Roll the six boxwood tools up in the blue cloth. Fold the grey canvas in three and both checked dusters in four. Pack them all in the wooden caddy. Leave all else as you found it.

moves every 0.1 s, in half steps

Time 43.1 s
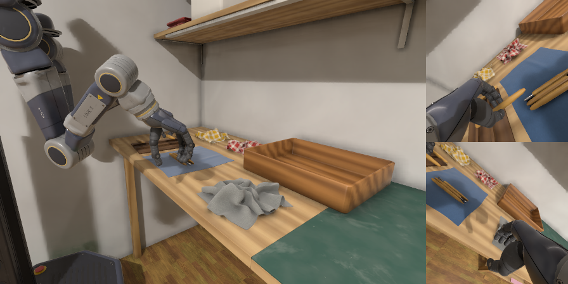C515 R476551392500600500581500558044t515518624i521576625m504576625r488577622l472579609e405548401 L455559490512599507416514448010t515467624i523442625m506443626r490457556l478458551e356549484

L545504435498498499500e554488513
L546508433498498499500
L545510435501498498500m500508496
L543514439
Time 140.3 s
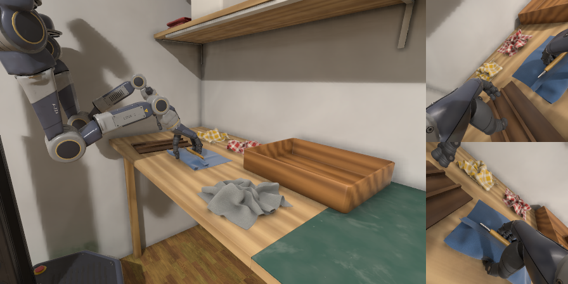C515 R476575471501600500582499558059t515510624i521583625m504584625r487584622l473586610e396547409 L449556514500600500409500459049t515485624i523421626m506421625r490460566l479461560e363548489

hold
hold
hold
hold
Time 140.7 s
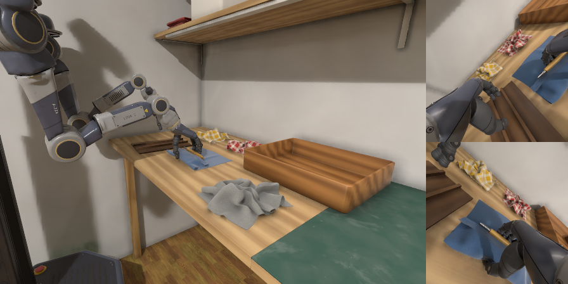C515 R476575471501600500582499558059t515510624i521583625m504584625r487584622l473586610e396547409 L449556514500600500409500459049t515485624i523421626m506421625r490460566l479461560e363548489

hold
hold
R500498500t500498500i500502500m500502500r500502500l500502500
R502498501t500491500i500509500m500509500r500509500l500505499
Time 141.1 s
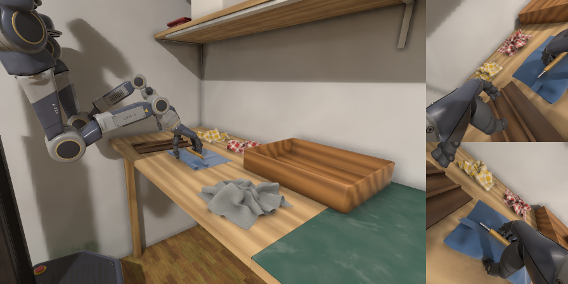C515 R476575471501600500582499558059t515510624i521583625m504584625r487584622l473586610e396547409 L449556514500600500409500459049t515485624i523421626m506421625r490460566l479461560e363548489

hold
R502498501l500506498
R504498502t500498500e497496510
hold
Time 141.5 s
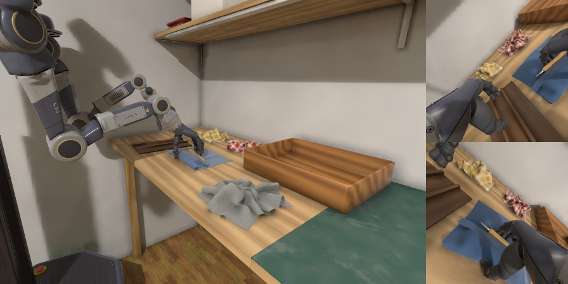C515 R477575471501600500582500557076t515501624i521592625m504592625r487593622l473594608e397546410 L449556514500600500409500459049t515485624i523421626m506421625r490460566l479461560e363547489

R501498503
hold
hold
hold
